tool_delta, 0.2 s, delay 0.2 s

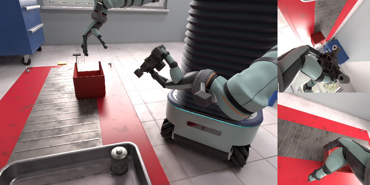R -175 184 721, 31 89 -34, -92 37 13, 81, tips 13 -8 104, 17 85 106, 4 87 105. L 42 125 413, -68 -62 40, 33 -74 -58, 61, tips 13 -3 105, 17 -75 108, 4 -77 106. Camera 633, 2 46 89, 100 -3 0

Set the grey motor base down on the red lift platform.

R579435501515509470500t500500500i500503499m500500500 L500500500500500500485t502460492i499513500m501515498
